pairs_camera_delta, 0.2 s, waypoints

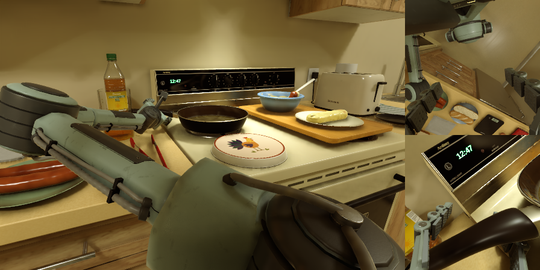R -169 -98 871, 1 -24 97, 70 70 16, 80. L -244 -101 -37, 0 94 33, -38 31 -87, 116. Camera 253, 0 -94 -33

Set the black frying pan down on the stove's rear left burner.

R: position x=-1 y=+9 z=-25 rotation rx=-7.0 ry=+0.2 rz=-0.5 | L: position x=+0 y=+0 z=+0
